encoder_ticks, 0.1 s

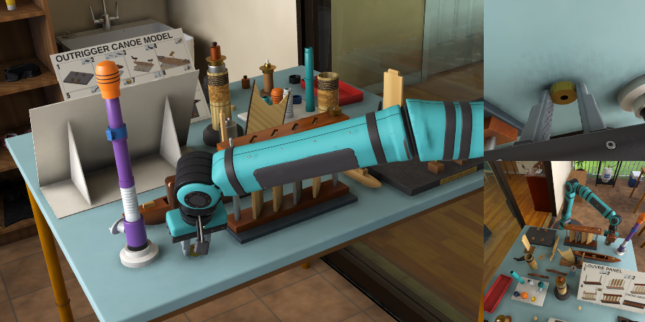R joints -71 9 96 -25 64 68, 378 662 18, 43 9 -90, -20 98 0, 28. Camera -693 697 724, 89 -12 -44, -17 -98 -7
1241,2147,3138,1766,2774,2826,28

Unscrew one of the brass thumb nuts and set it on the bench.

1241,2147,3138,1767,2775,2825,46
